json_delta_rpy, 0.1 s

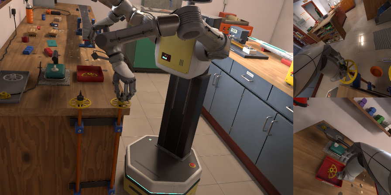R 429 -280 1056, 0 0 -100, 76 -65 0, 40, tips 14 22 134, 24 78 136, 7 79 136, -11 79 132. L 597 69 947, 0 -1 -100, 1 -100 1, 17, tips 16 -34 133, 25 -67 135, 6 -68 135, -12 -63 132. Base. Camera 1332 740 1450, -72 -53 -44, -64 76 14

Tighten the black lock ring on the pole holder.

{"right": {"position": {"x": -0.3, "y": 0.0, "z": 0.1}}, "left": {"rotation": {"roll": 0.0, "pitch": 0.1, "yaw": -11.6}, "grip": 0.02, "thumb": {"thumb_x": 0.0, "thumb_y": 0.9, "thumb_z": 1.0}}}
